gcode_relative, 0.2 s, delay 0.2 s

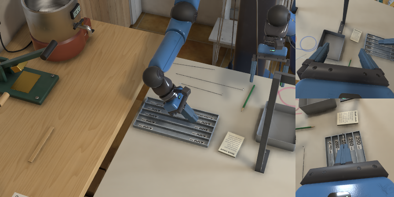R 653 -122 63, 4 65 -76, 100 -8 -1, 0. L 536 110 198, 63 2 -78, 3 -100 0, 94. Camera 1756 120 1453, -62 -23 -75, -29 96 -5

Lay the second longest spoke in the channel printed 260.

T1 G91 G1 X2.5 Y-0.8 Z-1.9 A0.0 B0.0 C0.0 S0.0
